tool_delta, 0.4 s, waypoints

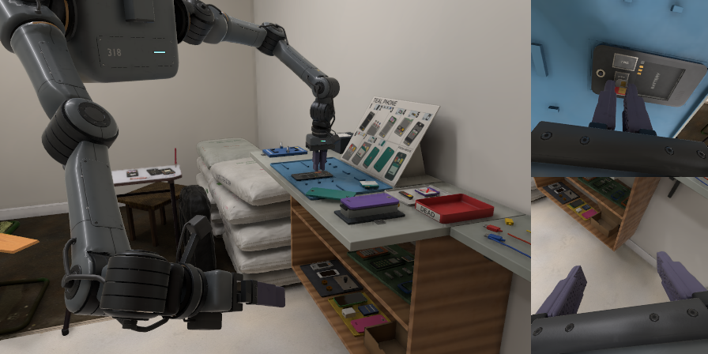R -34 352 524, 59 52 61, 81 -37 -46, 94. L 185 375 1381, -3 99 12, -96 0 -26, 15. Base. Camera 412, -1 28 96, 100 3 0

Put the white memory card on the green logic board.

R500500500 L504500506499489499498 B500500500
